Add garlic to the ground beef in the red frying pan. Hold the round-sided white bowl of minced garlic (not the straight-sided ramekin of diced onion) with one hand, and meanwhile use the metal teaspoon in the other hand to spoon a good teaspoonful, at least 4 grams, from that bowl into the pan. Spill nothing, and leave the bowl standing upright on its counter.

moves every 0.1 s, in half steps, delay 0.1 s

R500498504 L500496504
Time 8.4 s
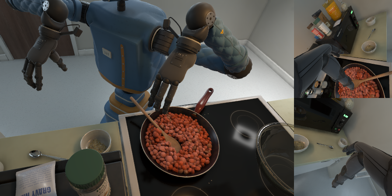C547 R423610371500600500448500415096t517487622i529606624m506607625r482607621e377572444 L521594343500600500552500586096t517513622i529394623m506393625r482393621e592593384

Lm500502500
Lm500519499r501511502
Lm500544486r504542495
Li500501500m500555464r505563468
Lm500541458r504551450
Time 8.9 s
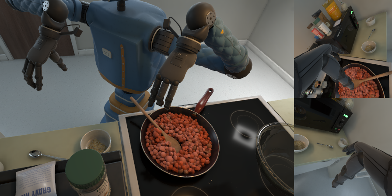C547 R423610371500600500448500415096t517487622i529606624m506607625r482607621e377572444 L521594343500600500552500586085t517513622i529394624m506428617r485424620e592593384

Lm500517470r501523457
Lm500504487
Lm500501494r500501493
Li500501501m500500495r500499495
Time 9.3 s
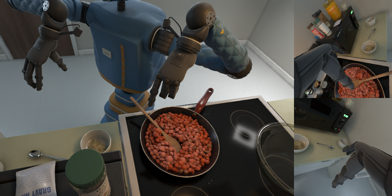C547 R423610371500600500448500414096t517487622i529606624m506607625r482607621e377572444 L521594343500600500552500586071t517513622i529395624m506456579r487461571e592593384

R504508482496496496500 L477502493493506505500t500494502i499511502
R514524449493490487500 L442506477486514514500t500489502i498516500
R521538428492486483500 L422510465482516520500t500488501i499513498
R521542424490486483500 L416512462479516522500t500489499i499510492
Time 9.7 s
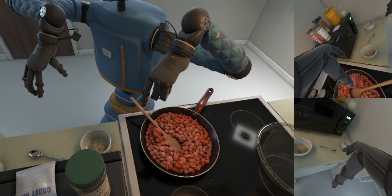C547 R425613363506600498453501412096t517487622i529606623m506607625r482607621e377575442 L512595339493600494557509582056t517505624i528409625m506456575r487460567e591594383

R521544426488486480500 L415512466479514524500t500490494i499511486
R520546430490484481500 L415512466477512525500t500488487i499511487
R520550432490484481500 L415514466477510525500t500488485i499510492
R520552432490486481500 L415516466477508525500t500490490i499510498
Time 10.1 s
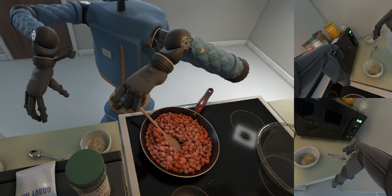C547 R431624346520598493463501407096t517487622i529606623m506607625r482607621e380586435 L493598330475595480561532572033t517489615i527423610m506456575r487460567e588594380

R518558436492486481500 L415514468477510527500t500490496i499505500
R517564442492486481500 L419514472479512528500t500490499i499505500e475506477
R514570449492488481500 L420512480479514526500t500496499i500501499e475502477
R512576453492488481500 L421510489477516523500t500497498i499507497m500501499r500500498
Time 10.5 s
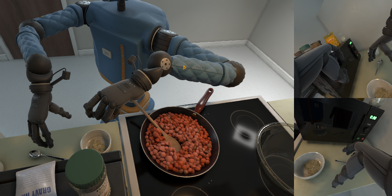C547 R435638332535593492474501403096t517487622i529606623m506607625r482607621e386599430 L474602322456584469558554561017t517477608i526432609m506456575r487460567e583596375

R508558469494490485500 L442508495484514516500t500503500i500503500m500501500r500499500
R503524488e515516494 L474502499t500498500r500500501
L496494504498502504500t500497501m500500501r500500501
Lt500496500
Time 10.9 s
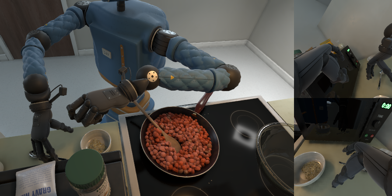C547 R437648326543590491479500402096t517487622i529606623m506607625r482607621e391608427 L464603320445576465557564551014t517476608i526435609m506457575r487460567e578597371

Lt501494498i500507497m500500499r500500499
Lt501487495i499513494m500500497r500500497
Lt500500501i500498501m500499500r500500501
R499494506 L497496506t499504502m500500501r500500501
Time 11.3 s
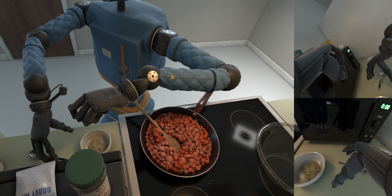C547 R437648326543590491479500402096t517487622i529606623m506607625r482607621e391608427 L464603320445576465557565550000t518466605i525444605m506456573r487460565e578597371

hold
hold
hold
R501516506500498500500 L492500503498502502500
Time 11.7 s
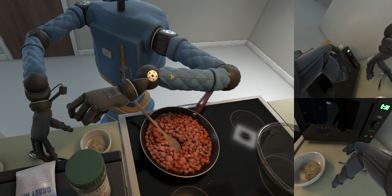C547 R437647326543590491479500402096t517487622i529606623m506607625r482607621e390608427 L464603321445576465557565550010t517472608i526435609m506456575r487460567e578597371

R501534510 L482502502496506504500
R500534514500498500500 L476502501494508503500
R500520516500496500500 L475502503494510503500
R501510524500494500500 L477502505494510503500
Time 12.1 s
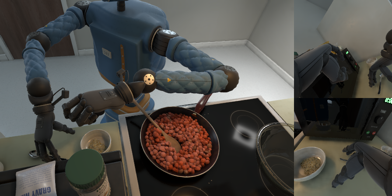C547 R437654328543590492481500402096t517487622i529606623m506607625r482607621e389611428 L460604320442573465558568545011t517473608i526435609m506456575r487460567e577598370

R500502530500492500500 L475504507494510503500
R496498534500490500500 L471504509492514503500
R494498536500486500500 L467506510492516503500
R490498537500484500500 L462510512492520501500
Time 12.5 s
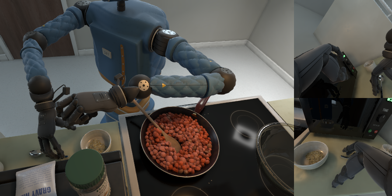C547 R437655334543590495488500401096t517487622i529606623m506607625r482607621e384612431 L454605321437570467560571536011t517473608i526435609m506456575r487460567e574599368

R488496537500484500500 L460512513490522499500
R488496533500486500500 L462512516490522497500
R489496527500488498500 L466516518493522495500
R489496521500488498500 L468516518493522495500
